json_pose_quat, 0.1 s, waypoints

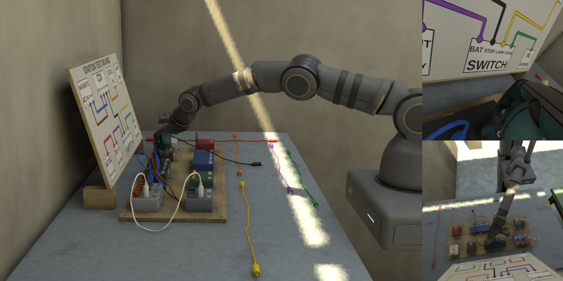R 662 -296 67, 20 11 -97, 50 -86 0, 6, tips 14 26 90, 15 54 92, 5 36 62. Base. Camera 501 1036 470, 1 -97 -26, -100 -1 1
{"arm": {"position": [0.662, -0.296, 0.067], "rotation": [0.028, -0.959, -0.259, -0.110], "gripper": 0.006, "thumb": [0.014, 0.026, 0.090], "index": [0.015, 0.054, 0.092], "middle": [0.005, 0.036, 0.062]}, "base": [0.000, 0.000, 0.000]}

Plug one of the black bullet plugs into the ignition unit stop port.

{"arm": {"position": [0.663, -0.295, 0.069], "rotation": [0.029, -0.959, -0.259, -0.112], "gripper": 0.012, "thumb": [0.015, 0.021, 0.091], "index": [0.014, 0.054, 0.091]}, "base": [0.000, 0.001, 0.000]}
